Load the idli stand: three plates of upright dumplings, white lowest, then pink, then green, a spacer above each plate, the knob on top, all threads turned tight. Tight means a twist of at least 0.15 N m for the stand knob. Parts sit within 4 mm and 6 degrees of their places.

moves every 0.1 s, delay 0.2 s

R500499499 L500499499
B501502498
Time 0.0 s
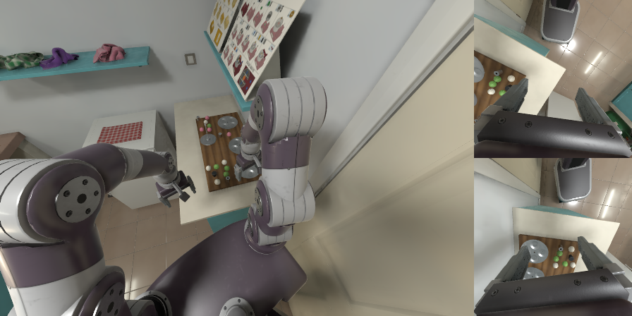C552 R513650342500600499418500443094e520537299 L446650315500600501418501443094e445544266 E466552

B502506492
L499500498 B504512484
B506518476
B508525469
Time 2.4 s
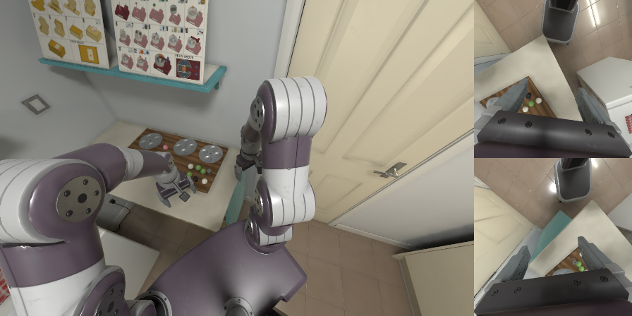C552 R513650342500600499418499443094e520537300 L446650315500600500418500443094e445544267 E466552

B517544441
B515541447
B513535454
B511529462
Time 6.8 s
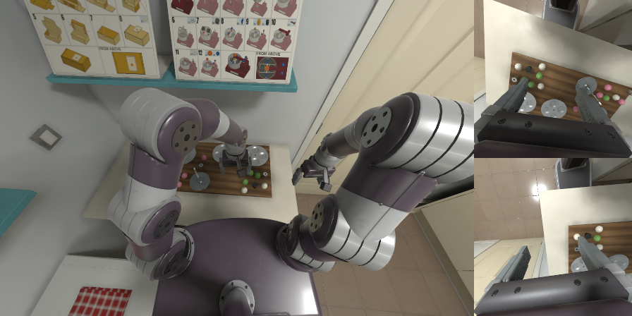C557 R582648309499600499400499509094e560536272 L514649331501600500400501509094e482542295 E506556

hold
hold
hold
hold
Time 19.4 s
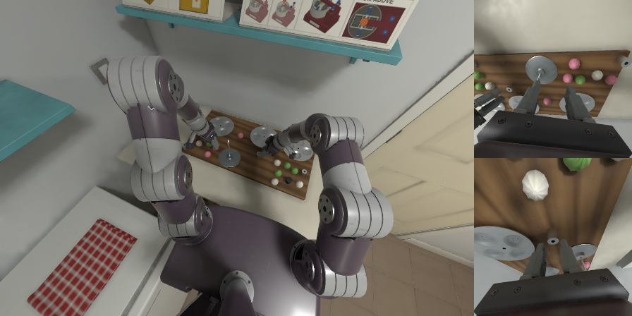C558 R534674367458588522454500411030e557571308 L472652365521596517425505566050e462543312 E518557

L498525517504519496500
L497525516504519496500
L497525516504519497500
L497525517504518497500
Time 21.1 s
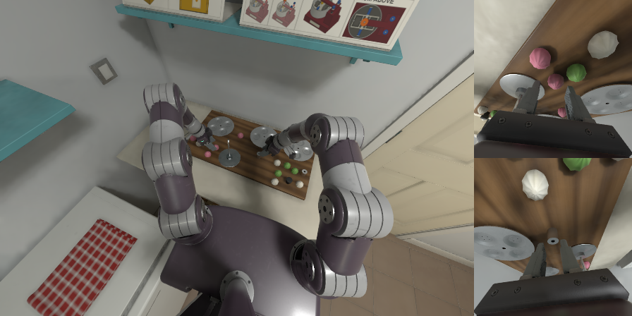C558 R535674367458588521454500411030e557571307 L471678384540591509478500598039e454571337 E518557

L506514501
L505512500
L503507499
hold
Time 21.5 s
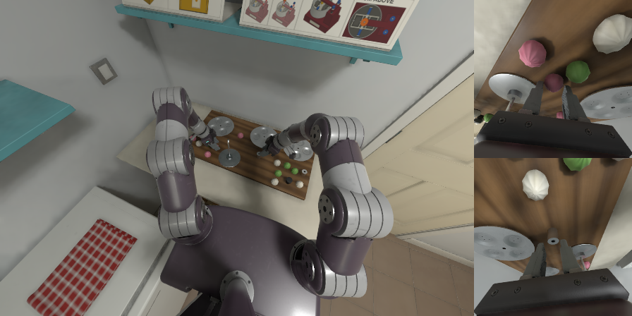C558 R534674367458588521454500411030e557571307 L474684386540591508478500598039e456576340 E518557

hold
L501499498
hold
hold
L500499499500500500497
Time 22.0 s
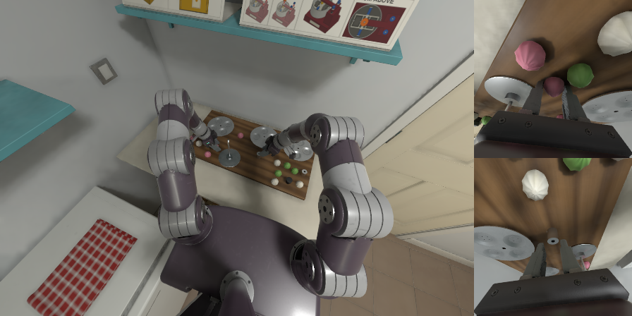C558 R534674367458588521454500411030e557571307 L474685386540591509478500598039e456577340 E518557

hold
hold
hold
L501499499500500500497
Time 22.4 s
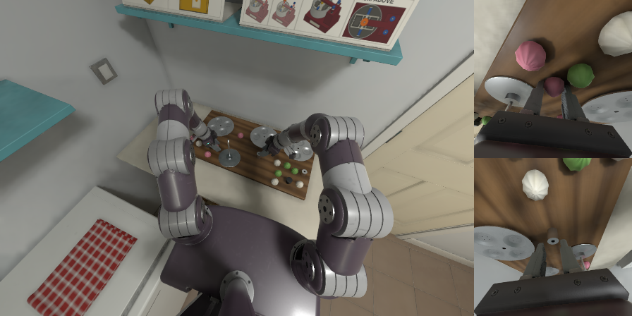C558 R534674367458588521454500411030e557571307 L474685386540591509478500598036e456577340 E518557

L501499499500500500496
hold
hold
hold
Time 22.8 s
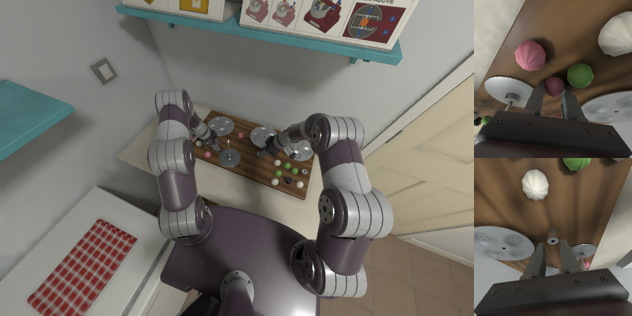C558 R534674367458588521454500411030e557571307 L474685386540591509478500598034e456577340 E518557

hold
L500486499
L498474502500498500500
L490469512500492500500
L482473523500486500500
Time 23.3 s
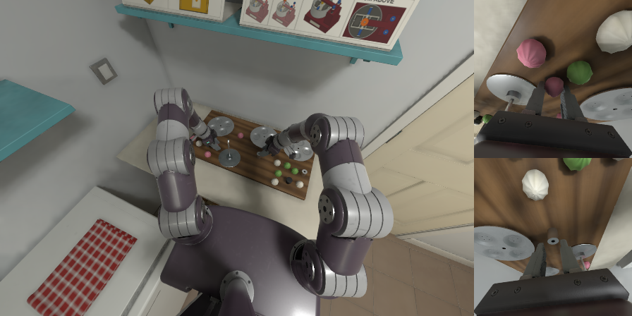C558 R534674367458588521454500411030e557571307 L474680386540591509477500597033e456573338 E518557

L477483531500483500500
L474493533500481500500
L473500534500480500500
L473502534501480500500
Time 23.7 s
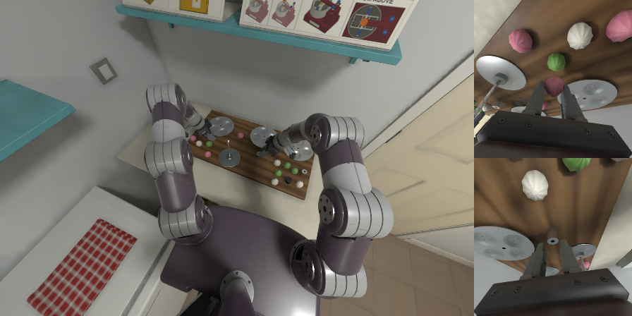C558 R534674367458588521454500411030e557571307 L465673398537591518455501589033e452572339 E518557

L473503534501480501500
L474504532501480501500
L476506530501481501500
L479509526501483500500
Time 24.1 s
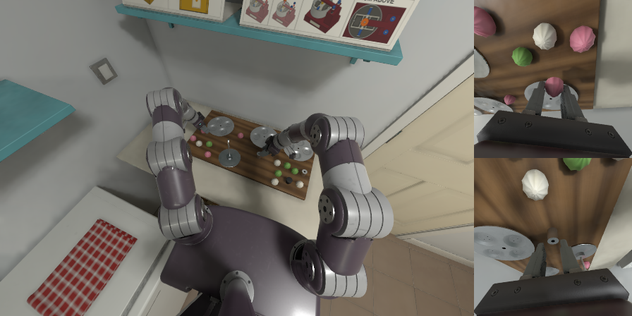C558 R535674367458588522454500411030e557571307 L453674412530591527432501573033e448580343 E518557

L486513517501489500500
L493517508
L498516501
L500511499501499501500
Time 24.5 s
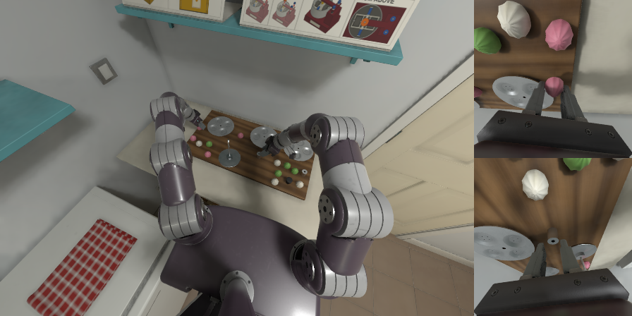C558 R535674367458588521454500411030e558571307 L447680420526591532421501561033e446589346 E518557

L501508499
L502507498500500500500
L501504498
hold
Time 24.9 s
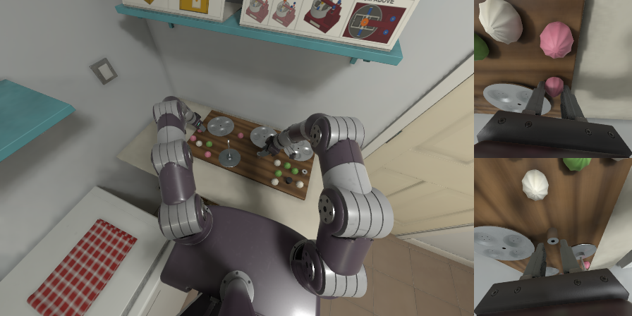C558 R535674367458588521454500411030e557571307 L447685421525591532420500561033e446592347 E518557

hold
L500499499500500500507
hold
hold
hold
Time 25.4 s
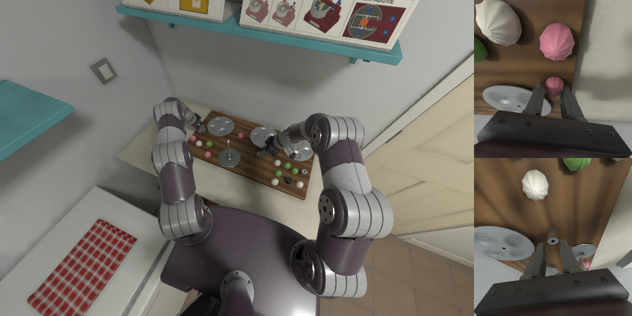C558 R534674367458588521454500411030e557571307 L447685421525591532421500561040e445593347 E518557

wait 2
R498497498499504500509 L500487497
R495494497498508499500 L500475494
R493490496496513498500 L507464483498499499500
R491488496495516498500 L516462472496497498500
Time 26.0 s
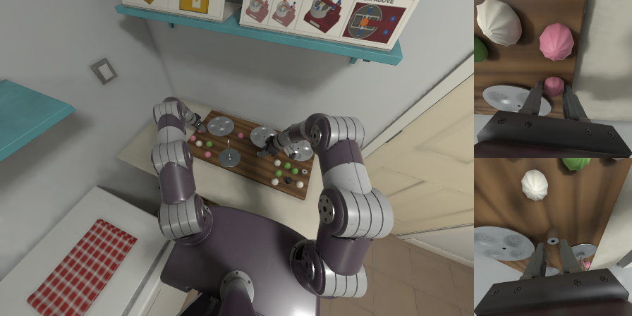C558 R534674366459589522451499413039e556570306 L446682420525591532421500561040e446589345 E518557

R490487496495517498500 L524463464495496497500
R490488495495518497500 L529466459494496496500
R489487496494518497500 L531468457494496495500
R489487496494518498500 L530469457493496496500
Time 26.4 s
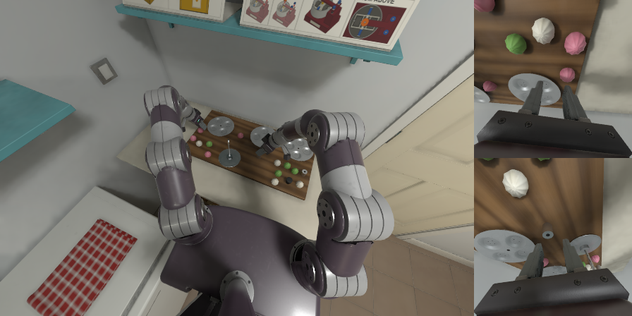C558 R530669366468592524432496427039e551564304 L453668409526592529418506557040e450570337 E518557

R489488496494518498500 L530469458493496496500
R490488496495519498500 L531469458493497495500
R490487495495519498500 L530469459493497495500
R489486495496519499500 L528471460494496496500
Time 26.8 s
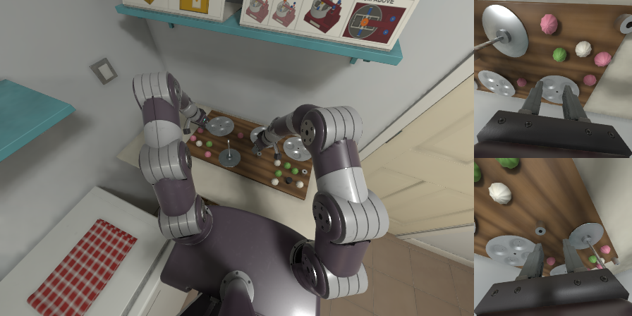C558 R525664365478595523415494447039e545559302 L465655392530592523415515551040e456554325 E518557

R488486495497519500500 L523477468495497497500
R488486496499519501500 L517483477496498497500
R488486497501519502500 L510490487
R488487498502519503500
